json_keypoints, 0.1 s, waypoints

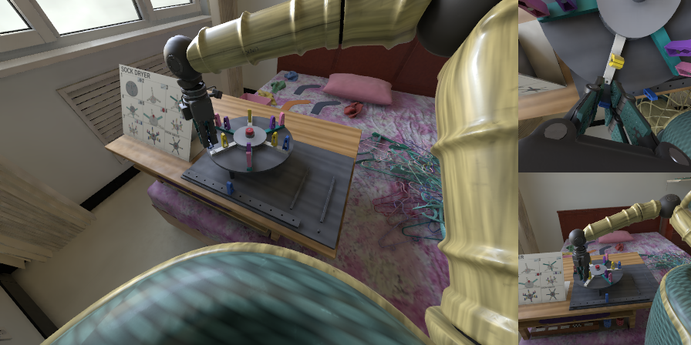R 481 358 160, 0 -1 -100, -55 -83 0, 13. Camera 122 29 524, 60 25 -76, 38 -93 0
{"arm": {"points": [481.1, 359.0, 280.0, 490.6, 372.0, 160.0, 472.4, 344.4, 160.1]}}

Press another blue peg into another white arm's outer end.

{"arm": {"points": [486.9, 352.7, 273.1, 492.7, 360.3, 153.1, 481.6, 343.4, 153.2]}}
